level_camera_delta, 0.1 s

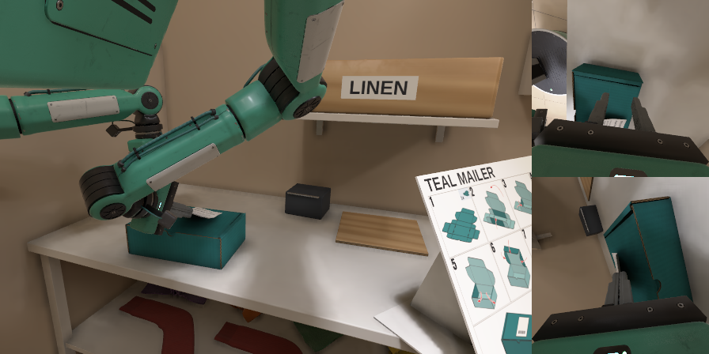R -177 265 672, 43 46 78, -26 89 -38, 0. L -276 233 778, 8 100 -2, 27 0 96, 40. Base. Camera 377, 0 26 97, 100 -2 0

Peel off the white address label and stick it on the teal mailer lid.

R499518495500500500499 L500500500 B500500500
